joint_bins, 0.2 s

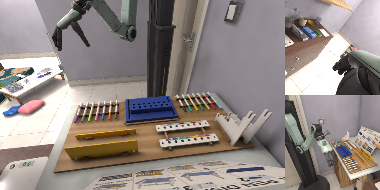R joints -33 5 134 -20 -106 22, 478 195 264, 0 0 -100, 100 0 0, 115, tips 19 -13 148, 27 125 149, 5 126 150, -16 126 145. Torso joints 788. Base. Camera 389 984 489, -27 -74 -62, -94 35 -1

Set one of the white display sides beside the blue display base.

130 130 124 130 129 128 255 128 128 128 128 128 128 128 128 128 128 128 128 128 144 128 135
